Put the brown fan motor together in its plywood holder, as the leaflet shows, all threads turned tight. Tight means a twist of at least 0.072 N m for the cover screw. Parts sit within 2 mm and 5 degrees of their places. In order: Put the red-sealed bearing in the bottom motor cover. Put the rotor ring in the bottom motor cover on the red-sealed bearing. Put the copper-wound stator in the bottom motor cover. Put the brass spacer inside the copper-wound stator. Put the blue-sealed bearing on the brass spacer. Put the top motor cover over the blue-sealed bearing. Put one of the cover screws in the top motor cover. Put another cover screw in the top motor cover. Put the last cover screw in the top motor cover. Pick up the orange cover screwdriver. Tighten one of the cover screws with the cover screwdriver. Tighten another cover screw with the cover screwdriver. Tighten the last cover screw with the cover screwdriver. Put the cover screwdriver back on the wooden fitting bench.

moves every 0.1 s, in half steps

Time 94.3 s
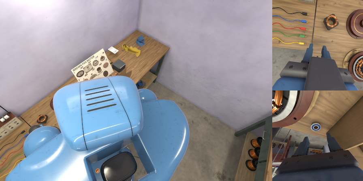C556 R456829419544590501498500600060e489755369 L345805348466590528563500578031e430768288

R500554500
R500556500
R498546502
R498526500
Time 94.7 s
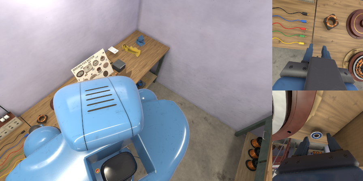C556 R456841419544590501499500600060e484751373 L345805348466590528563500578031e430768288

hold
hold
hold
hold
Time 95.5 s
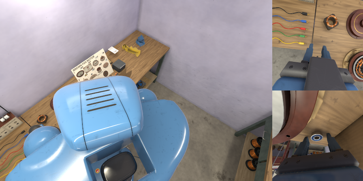C556 R456842419543590501499500600060e484750373 L345805348466590528563500578031e430768288

R502500500500500500460
hold
R500498500500500500460
R500498500500500500461
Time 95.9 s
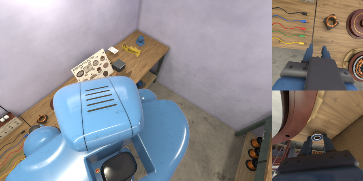C556 R456842419543590501499500600039e484750373 L345805348466590528563500578031e430768288

hold
hold
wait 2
R498468500500498500500
R494438499502494502500
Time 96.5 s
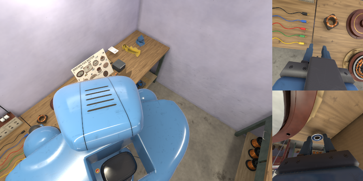C556 R456839419543590501498500600039e486752372 L345805348466590528563500578031e430768288

R477428492506482509500
R458430484510470514500
R439434476512460514500
R426436472512456512500
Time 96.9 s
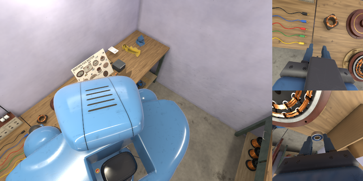C556 R447824416533593515478492597039e493759361 L345805348466590528563500578031e430768288

R424434470511454508500
R427434468507454503500
R429436464503456496500
R430440462500456490500
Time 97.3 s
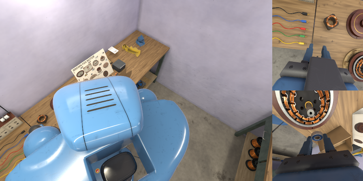C556 R431809409522593530446486583039e489759356 L345805348466590528563500578031e430768288

R434456463497460483500
R440474464495466481500
R451488470495474483500
R465496479496480487500
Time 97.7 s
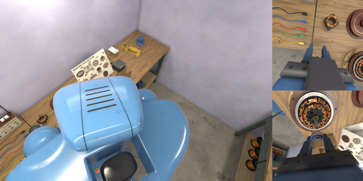C556 R418803401526591534425497566039e478753355 L345805348466590528563500578031e430768288

R483500491497490493500
R496500497 L502498500
hold
hold
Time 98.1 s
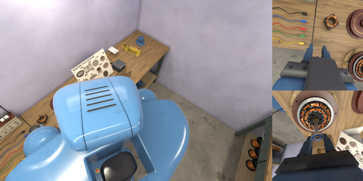C556 R415803400527590534422500563039e475751355 L345805348466590528563500578031e430768288

hold
hold
hold
R500514502
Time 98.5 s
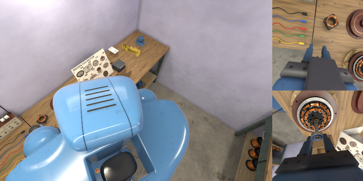C556 R415803400527590534422500563039e475751355 L345805348466590528563500578031e430768288

R502526502
R502524502
R500516500
R500512500
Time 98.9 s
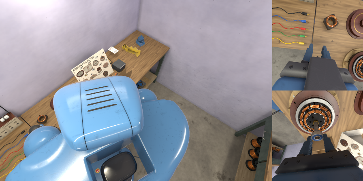C556 R415808400527590534422500563039e475751355 L345805348466590528563500578031e430768288

R500510500
R500506500
hold
hold
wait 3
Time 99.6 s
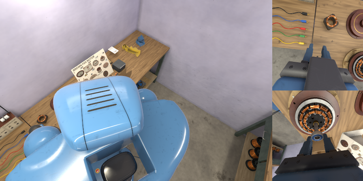C556 R416810400527590534422500563039e475751355 L345805348466590528563500578031e430768288

R498500498
hold
hold
hold
R500522500
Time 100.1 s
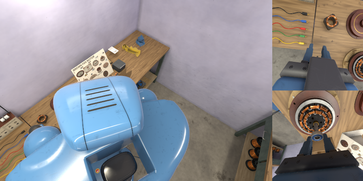C556 R415810400527590534422500563039e475751355 L345805348466590528563500578031e430768288

R500548500
R500558498
R498554498
R498538498
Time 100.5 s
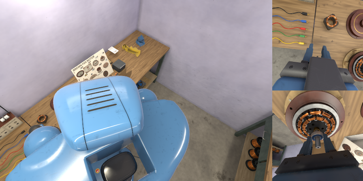C556 R416821400528590534423500563039e473749356 L345805348466590528563500578031e430768288

R498522498
R498510498
hold
hold
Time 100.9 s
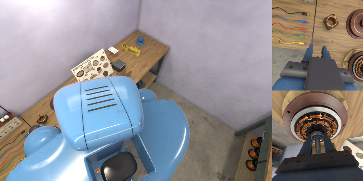C556 R416824400527590534422500563039e472748356 L345805348466590528563500578031e430768288

R498498498498498500511
hold
R498498498500500500500
hold
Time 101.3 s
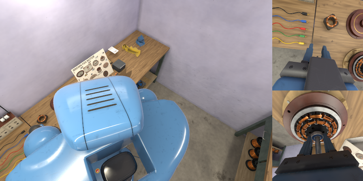C556 R416824400528590534422500563039e472748356 L345805348466590528563500578031e430768288

hold
hold
hold
hold
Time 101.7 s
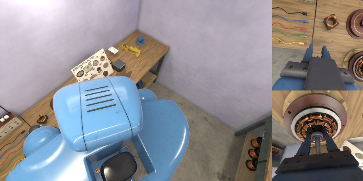C556 R415824400527590534422500563050e472748356 L345805348466590528563500578031e430768288

hold
hold
R502500502
hold
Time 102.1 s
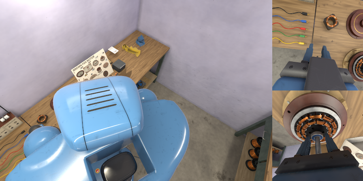C556 R415824400527590534422500563050e472748356 L345805348466590528563500578031e430768288

hold
hold
R500464500
R502428498
R505414497500498500500
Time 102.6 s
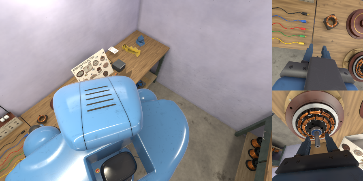C556 R415817400527590534422500563050e474750355 L345805348466590528563500578031e430768288

R512414492500492500500
R533430476498480500500
R559450458498468500500
R573462446498462500500
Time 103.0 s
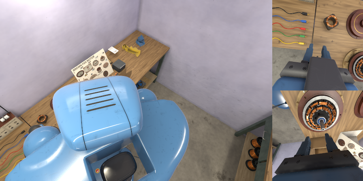C556 R422802395521591536414500551050e486758350 L345805348466590528563500578031e430768288

R580468442498462500500
R580470440500462498500
R578472441502460498500
R573476446502462498500
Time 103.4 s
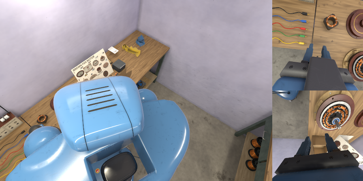C556 R439795383509591541403499523050e508766342 L345805348466590528563500578031e430768288

R563480455502468498500
R540488473502482498500
R514496488500494498500
hold
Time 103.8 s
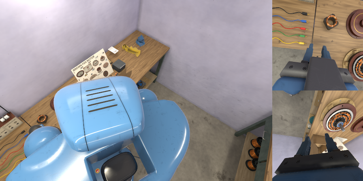C556 R448792376503590543400499508050e520768339 L345805348466590528563500578031e430768288

hold
hold
hold
hold
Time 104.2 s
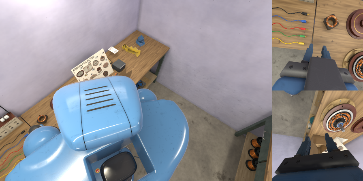C556 R448792376503590543400500508050e520768339 L345805348466590528563500578031e430768288

R500500498
hold
hold
hold
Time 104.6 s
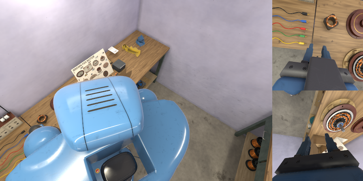C556 R448792376503590543400500508050e520768339 L345805348466590528563500578031e430768288

B503496493
B510487479
B517477464
B523469451
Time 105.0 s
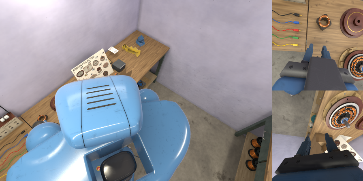C556 R455791382506590544401500514050e525768343 L350805361468590531567499574031e433768297

B527462440
B530457433
B530456431
B529457433
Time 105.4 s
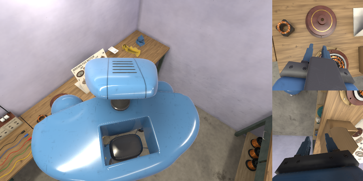C556 R484792409514590540406500533050e544768354 L378805408474590535580500560031e445768327

B526461438
B523467446
B518475458
B512484473
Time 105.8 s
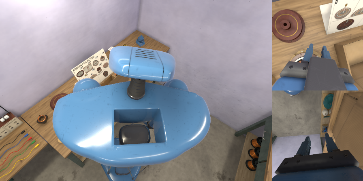C556 R512792423520590538412500548050e562768360 L407805440480590539589500546031e459768350

B505493489
L493500495500500498500
hold
hold
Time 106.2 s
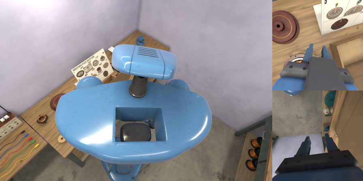C556 R515792424522590538413500550050e564768360 L410805443481590539590500544031e461768352

hold
hold
hold
R500510500e500510500 L500510500e500510500
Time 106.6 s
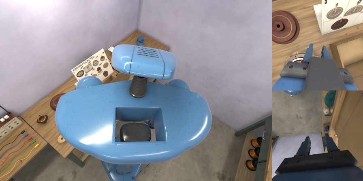C556 R515792424521590537413500550050e564768360 L410805443481590539590500544031e461768352

R496524497e500526500 L498526498e500526500
R496538497e500538500 L496540497e500538500
R500548500e502542498 L498548500e500542498
R502550500e502542498 L502550500e500542498
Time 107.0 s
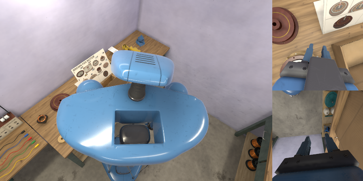C556 R515800424522590538413500550050e564775360 L410813443481590539590499544031e461775352

R502544500e502542498 L504544501e500542498
R502536500e500540500 L502536500e500542500
R500524500e495538503 L498524500e497538504
hold
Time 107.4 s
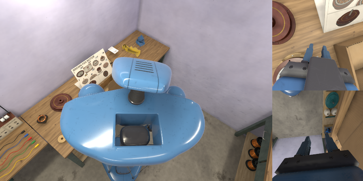C556 R515808424521590538413500550050e564784360 L410822443481590539590500544031e461784352

hold
hold
hold
hold
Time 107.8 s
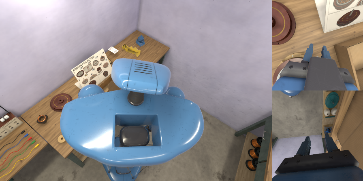C556 R515808424522590538413500550050e564784360 L410822443481590539590500544031e461785352

L467502494495492495540
L427504488488486488500
L405506488483482483500
L397506487481480482500
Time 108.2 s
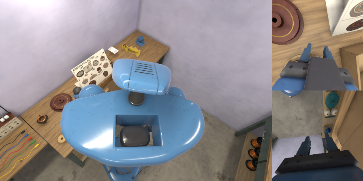C556 R515808424521590538413500550050e564785360 L397823441486594531585496552051e454784361

L393506484481478484500
L393504482480478486500
L395502483480476488500
L397502483480476488500
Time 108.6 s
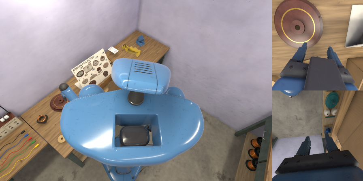C556 R515808424521590538413500550050e564785360 L373824437493599515575495566071e436778375

L405502486482480488500
L415502488483482491500
L435500490487486495500
L457498492492490499500
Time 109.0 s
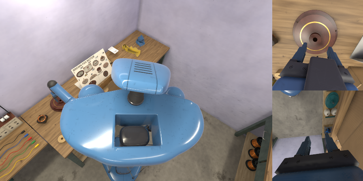C556 R515808424522590538413500550050e564785360 L355825434500600502565499576071e419767384

L478498496496496499500
hold
hold
hold
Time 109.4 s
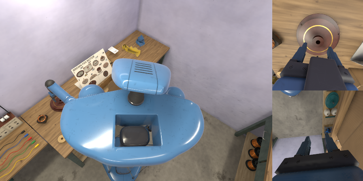C556 R515808424522590538413500550050e564785360 L352824434500600500563500577071e416765386

hold
hold
hold
L500504500500484500500
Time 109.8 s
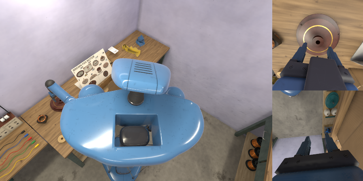C556 R515808424522590538413500550050e564785360 L352824434500600500563500577071e416765386

L500508500500470500500
L500508500500466500500
L500508500500466500500
L500508502500466500500
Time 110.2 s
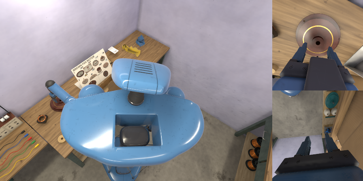C556 R515808424522590538413500550050e564785360 L352826434500600500543500590071e416765386

L500508502500466500500
L500506500500466500500
L500508500500466500500
L500508500500466500500
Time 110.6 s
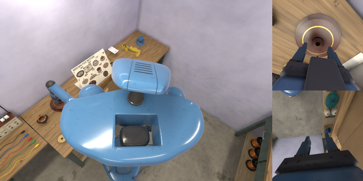C556 R515808424522590538413500550050e564785360 L352828434500600500518500598071e416764386

L500508500500466500500
L500508500500466500500
L500508500500466500500
L500506502500466500500
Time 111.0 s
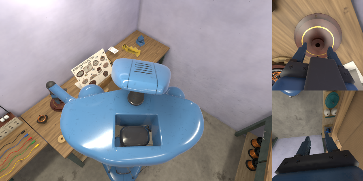C556 R515808424522590538413500550050e564785360 L352830434500600500491500600071e415764386

L500506502500466500500
L500508500500466500500
L500512500500470500500
L500524500502482502500
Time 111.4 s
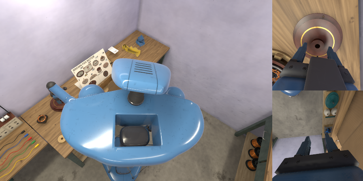C556 R515808424522590538413500550050e564785360 L352832434501600500467500594071e415764387

L500534500
L502524498500498500500
L500506500
hold
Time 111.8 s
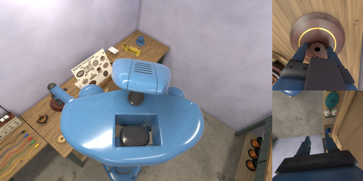C556 R515808424522590538413500550050e564785360 L352837434500600500463500593071e415763387

hold
hold
L500500500500502500460
L500500500500502500460
L500500500500500500460
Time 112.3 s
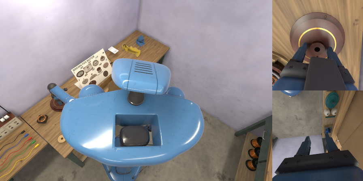C556 R515808424522590538413500550050e564785360 L352837435500600500464500593071e415763387

hold
hold
L500498498500500500460
L500498500500500500490
L500498500500500500490
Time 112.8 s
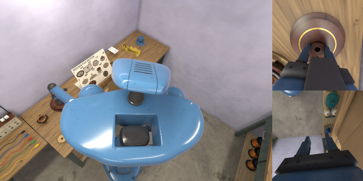C556 R515808424522590538413500550050e564785360 L352837434500600500464500593050e415763387

L500498500500500500490
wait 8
L500478500
L500458498
L505438495
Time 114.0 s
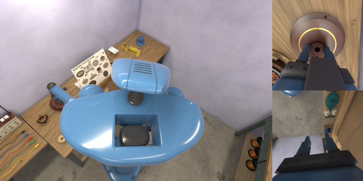C556 R515808424522590537413500550050e564785360 L352833434500600500464500593050e415764386

R502500498 L516424489
L528412481
L537408474
L538412472
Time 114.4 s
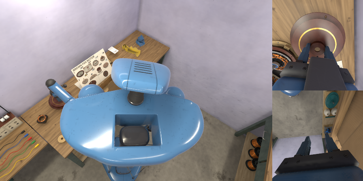C556 R515809424522590538413500550050e564785360 L357816431500600500464500593050e421769383

L535424474
L521454484
L507484495
hold
